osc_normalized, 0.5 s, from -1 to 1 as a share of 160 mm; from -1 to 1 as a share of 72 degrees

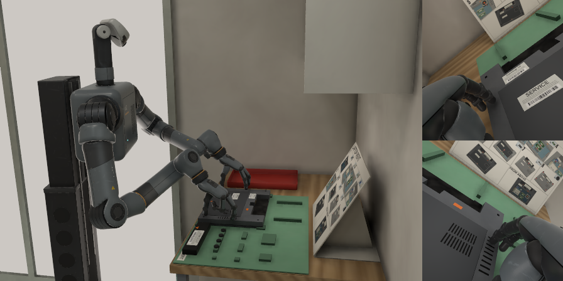R 439 -82 47, 1 1 -100, 95 -32 0, 85, tips 17 -4 123, 28 97 124, 6 98 125, -13 40 66. L 503 216 49, 0 1 -100, -99 11 0, 86, tips 17 5 124, 28 -98 125, 6 -97 125, -17 -97 121. Base. Camera 453 -1560 666, -2 97 -23, 100 2 -3

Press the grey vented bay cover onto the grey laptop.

[-0.006, -0.017, 0.029, 0.000, 0.000, 0.000, -0.77, 0.000, 0.000, 0.000, 0.000, 0.000, 0.000, 0.000, 0.000, 0.000, 0.000, 0.000, 0.000, 0.002, 0.016, 0.033, 0.000, 0.000, 0.000, -0.76, 0.000, 0.000, 0.000, 0.000, 0.000, 0.000, 0.000, 0.000, 0.000, 0.000, 0.000, 0.000, 0.000, 0.000, 0.000]
